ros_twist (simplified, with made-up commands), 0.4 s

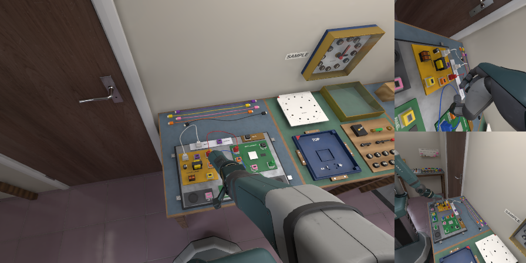R 99 467 92, 33 13 -93, -36 93 1, 11, tips 18 29 106, 18 65 108, 6 44 74. Base. Head 77 58. Camera -46 239 743, 12 51 -85, 98 -22 0

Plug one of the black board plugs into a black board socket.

twist: {linear: {x: 0.196, y: 0.164, z: -0.026}, angular: {x: -0.01, y: 0.00, z: -0.32}}
gripper: {position: 0.011}
thumb: {thumb_x: 0.000, thumb_y: 0.000, thumb_z: 0.000}
index: {index_x: 0.000, index_y: 0.000, index_z: 0.000}
middle: {middle_x: 0.000, middle_y: 0.000, middle_z: 0.000}
cmd_vel: {linear: {x: 0.000, y: 0.000}, angular: {z: 0.000}}
head: {pan: 0.00, tilt: 0.00}
